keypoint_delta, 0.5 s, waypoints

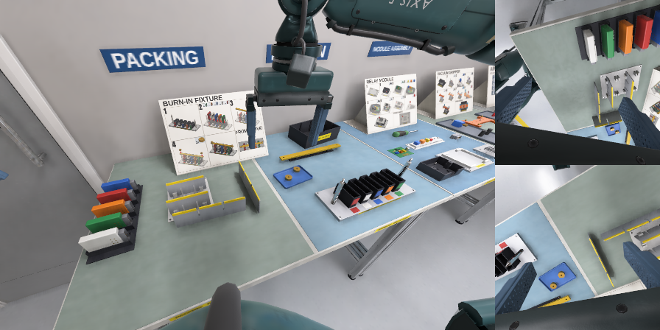R 68 170 296, 0 100 0, -100 0 -10, 110. L -424 204 161, 28 94 19, 7 -22 97, 110. Base. Camera 485, 0 62 79, 100 0 0

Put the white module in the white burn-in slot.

R500500500 L584590610382541450494485461 B500500500
